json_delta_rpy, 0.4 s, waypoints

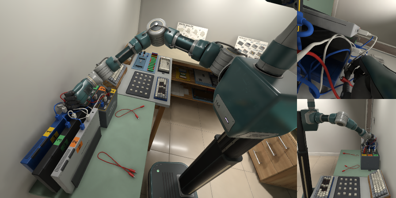R 721 -116 230, 89 16 -42, -19 98 -3, 1, tips 16 34 107, 20 55 108, 7 45 63, -10 43 56, -22 42 51. Base. Camera 440 328 716, -14 -72 -68, -99 4 16

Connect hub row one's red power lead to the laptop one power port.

{"arm": {"position": {"x": -4.6, "y": -1.4, "z": -3.5}, "rotation": {"roll": -0.8, "pitch": 2.5, "yaw": 0.1}, "grip": 0.00, "thumb": {"thumb_x": 2.2, "thumb_y": 8.2, "thumb_z": -4.1}, "index": {"index_x": 0.7, "index_y": -7.5, "index_z": -4.4}, "middle": {"middle_x": 0.0, "middle_y": 0.0, "middle_z": -1.0}, "ring": {"ring_x": -0.1, "ring_y": 0.1, "ring_z": -0.4}, "little": {"little_x": 0.0, "little_y": 0.0, "little_z": -1.0}}, "base": {"forward": -0.1, "left": 0.0, "turn_left": 0.0}}
